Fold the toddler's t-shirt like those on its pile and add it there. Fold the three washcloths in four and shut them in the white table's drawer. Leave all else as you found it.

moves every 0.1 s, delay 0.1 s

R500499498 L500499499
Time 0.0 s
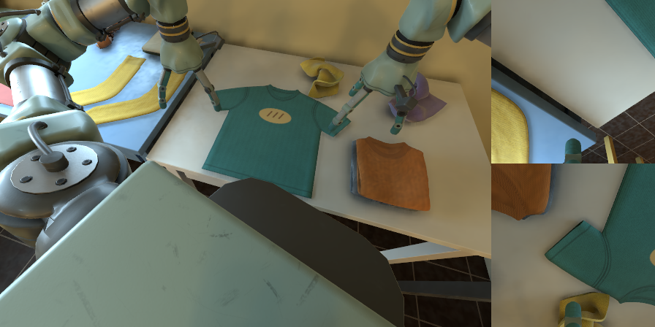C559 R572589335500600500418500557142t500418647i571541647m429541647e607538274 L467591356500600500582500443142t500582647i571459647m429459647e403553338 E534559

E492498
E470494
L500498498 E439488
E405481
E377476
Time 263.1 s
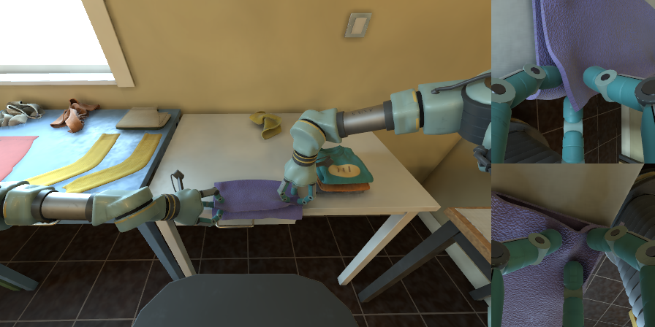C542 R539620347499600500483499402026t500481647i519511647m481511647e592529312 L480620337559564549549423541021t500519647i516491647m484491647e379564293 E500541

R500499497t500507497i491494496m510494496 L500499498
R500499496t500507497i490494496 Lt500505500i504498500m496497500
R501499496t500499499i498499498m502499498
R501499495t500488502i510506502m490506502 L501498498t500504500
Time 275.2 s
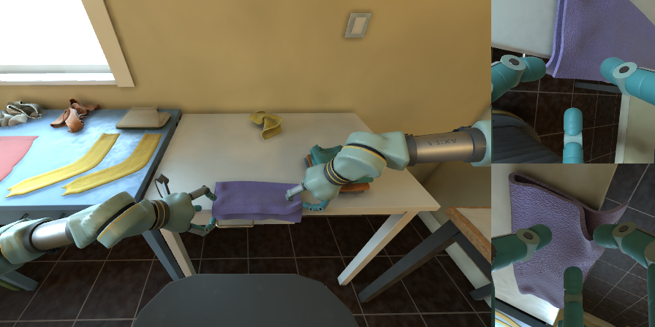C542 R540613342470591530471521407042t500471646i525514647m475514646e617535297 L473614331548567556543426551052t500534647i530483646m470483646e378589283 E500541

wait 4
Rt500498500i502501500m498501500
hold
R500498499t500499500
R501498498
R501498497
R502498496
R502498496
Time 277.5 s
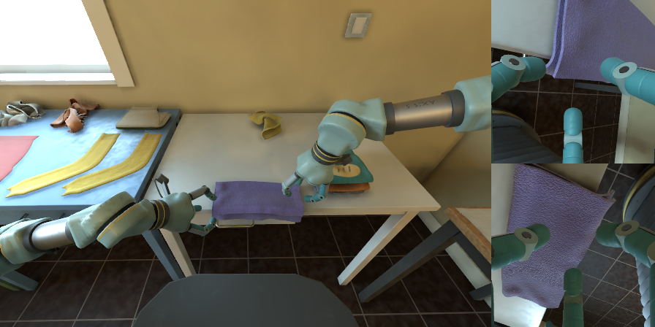C542 R537605341485598515481512403044t500470646i526515647m474515646e605523301 L473614330549567556543426551052t500534647i530483646m470483646e378589282 E500541

R498495500498499498500
hold
hold
hold
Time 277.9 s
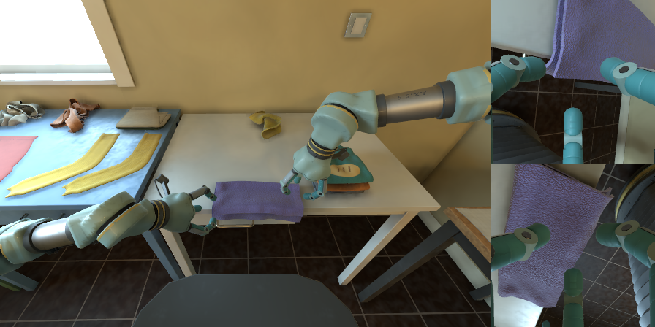C542 R536604341488598512483510402044t500470646i526515647m474515646e602521303 L473614330549567556543426551052t500534647i530483646m470483646e378589282 E500541

B496500504
B484501516
B470502529
B463502535
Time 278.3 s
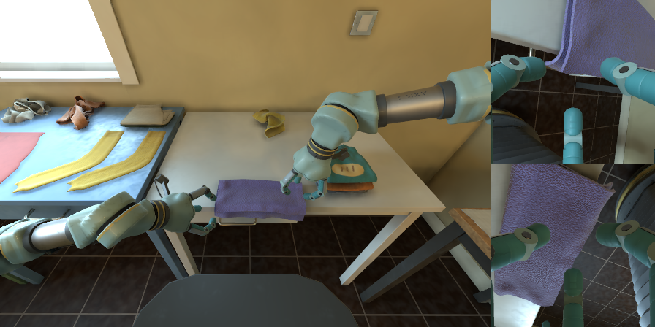C542 R534605339487599511484509402044t500470646i526515647m474515646e601520301 L471615328548567556543426552052t500534647i530483646m470483646e377589280 E500541

B467502529
B482502516
hold
hold
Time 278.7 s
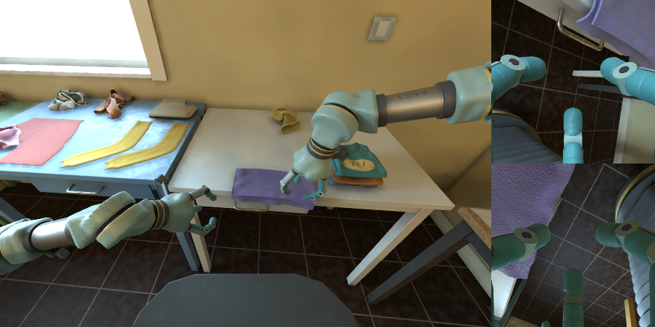C540 R537602344488598514482511402044t500470646i526515647m474515646e603520309 L474613334549566557543425550052t500534647i530483646m470483646e379589289 E500541

hold
hold
hold
hold
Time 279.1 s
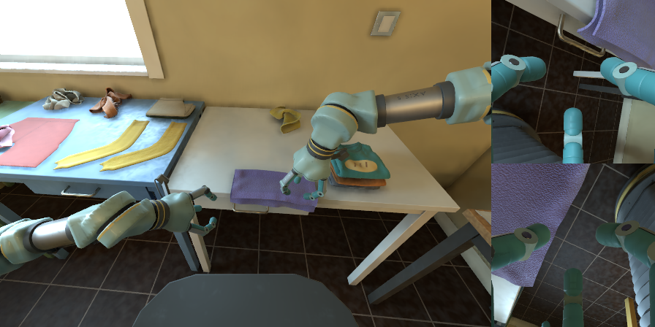C542 R538605338488598512481510402044t500470646i526515647m474515646e603522299 L475616329549567555544426551052t500534647i530483646m470483646e379590282 E500541

hold
hold
hold
hold
